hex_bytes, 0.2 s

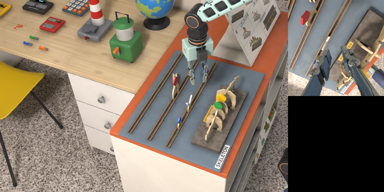R 103 1098 1103, 1 100 0, 95 -1 30, 26. Base. Camera 1277, -7 73 68, 100 9 0

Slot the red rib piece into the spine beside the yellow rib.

8DC7778308138059CBCFC800800800
